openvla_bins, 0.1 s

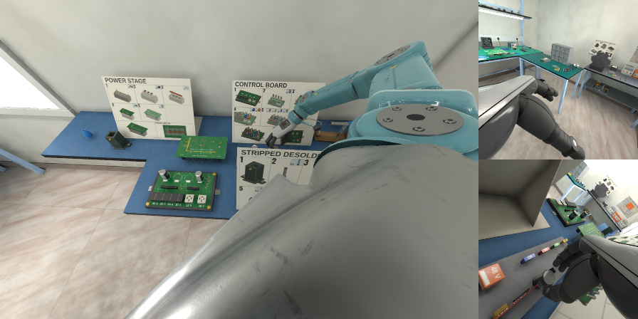R 178 -68 749, 0 55 83, -95 27 -18, 38, tips 15 20 124, 21 73 125, 4 73 125. L -478 147 219, -60 -3 80, 62 -65 44, 96, tips 15 12 123, 21 -106 124, 4 -106 125. Base. Head -44 56. Camera 1448, 0 -56 -83

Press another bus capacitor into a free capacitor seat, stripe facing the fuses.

127 131 131 128 128 128 100 128 128 128 128 128 128 128 128 128 128 128 128 128 128 128 255 128 128 128 128 128 128 128 128 128 128 128 128 128 128
